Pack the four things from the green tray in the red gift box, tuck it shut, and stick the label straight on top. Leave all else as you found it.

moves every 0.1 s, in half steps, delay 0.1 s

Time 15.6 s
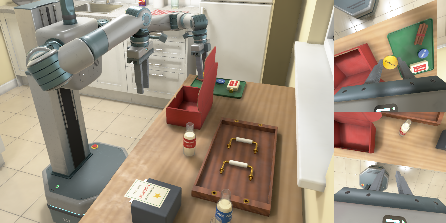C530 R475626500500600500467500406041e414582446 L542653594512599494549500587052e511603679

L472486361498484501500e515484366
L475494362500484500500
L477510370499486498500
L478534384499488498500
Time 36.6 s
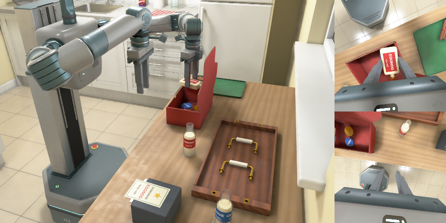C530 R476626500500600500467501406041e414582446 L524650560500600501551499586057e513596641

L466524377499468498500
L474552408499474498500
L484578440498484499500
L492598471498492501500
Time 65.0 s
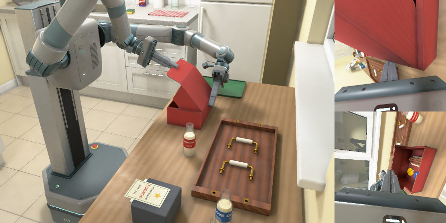C530 R509625553588535468467594512003e438530526 L546666539470564430522577560000e514616653

R505520497482500453500e584588602
R502534499488500468500
R498550501495500489500e560578524
R494566502503500510500e548564469
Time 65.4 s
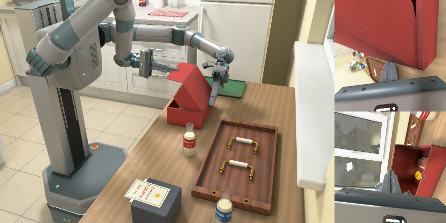C530 R509629553594509466491600503003e454545543 L546666539470564429522577560000e515616653

R496574499509500527507
R498578499514500538507
R499578498516500547512
R501572498517500551500
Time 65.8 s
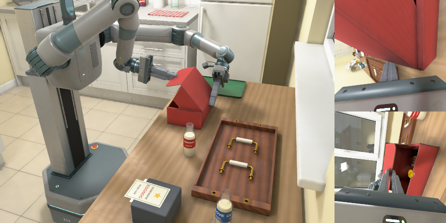C530 R508641554591524467477597508020e457551536 L547666539470564429522577560000e514616653

R503554495518500547506
R505542495517500543500
R509538494515500542507e475484426
R505538495515502542500e477486434
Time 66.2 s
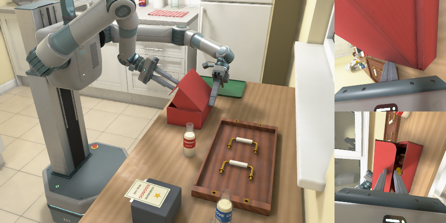C530 R509649553583548470455588516033e454548523 L546666539470564430522577560000e514616654

R496540499515500542500e481492443
R486544504516500539500e487500450
R481546505515500533500
R477546506510500524500
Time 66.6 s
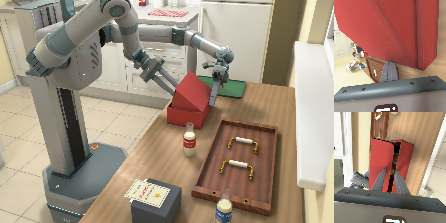C530 R508655554571566475438575522033e452546516 L546666539470564430522576560000e514616654

R479544506
R485532504
R488516501
R481488505
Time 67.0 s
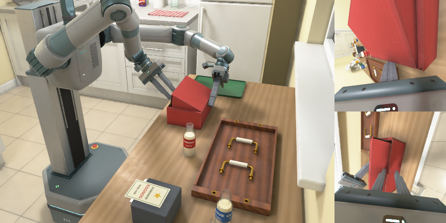C530 R505661555567570476434571524033e453549515 L546666539470564430522577560000e514616653

R467470509
R470468510
hold
hold
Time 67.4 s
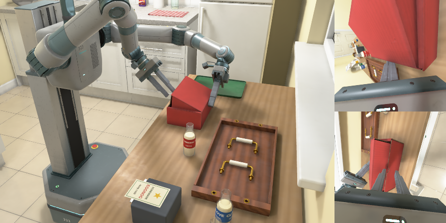C530 R501657556567571476433571524033e451546516 L546666539469564430522577560000e514616653

hold
hold
R498498499
R495496495500500500497e496496499 L500494500
R485488475502500506500e478484473 L508474500501498498500
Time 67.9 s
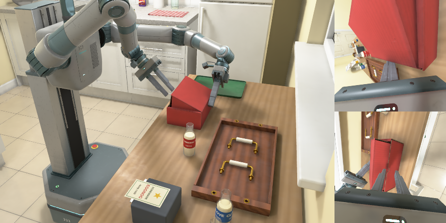C530 R501657556566571476433570524030e451546516 L546666539469564430522577560000e514616653

R473478451505500513497e454472435 L517448502505494495500
R457466420508502523500e423462394 L506416509510494491500
R445460399511502526500 L484398517515494488500
R437460386511500528500e389490334 L451396525520496489500e494396533
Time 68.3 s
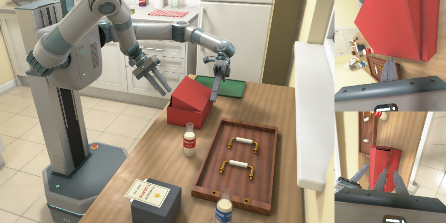C530 R497653548560576478428564526027e445542508 L548657539473567431523574563000e515611654

R434464381511500526500e387522317 L424404534520498491500e489396544
R433472377508500523500e385544319 L401424540517500494500e485410555
R433480375507500519497e382562330 L385446544511500495500e483432569
R434486372504500514497e377576342 L376466547e482452575
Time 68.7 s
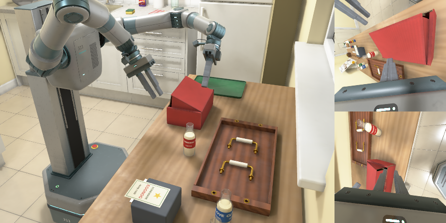C530 R487648528549585482420552529027e426542480 L536643545478575438526566571000e513594661

R436488372503502510500e373594351 L378484546e483468570
R437492370501502504500e365600368 L404516537501502502500
R441494369498502499500e362612381 L436550525
R445496366497502495500 L462576514
